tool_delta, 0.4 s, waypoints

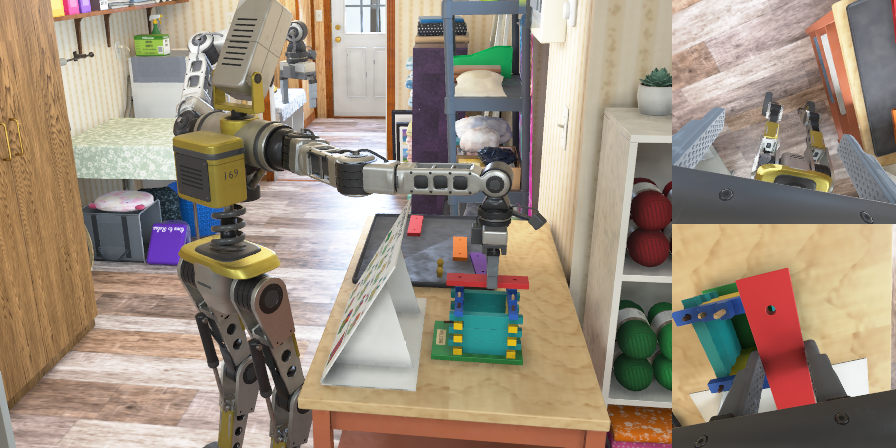R 303 612 1366, 0 100 0, -18 0 -98, 39. L -123 393 2224, 0 100 0, 73 0 -69, 110. Base. Camera 797, -1 34 94, 100 3 0

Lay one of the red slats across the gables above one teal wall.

R501499530500500499463 L500500500 B500500500
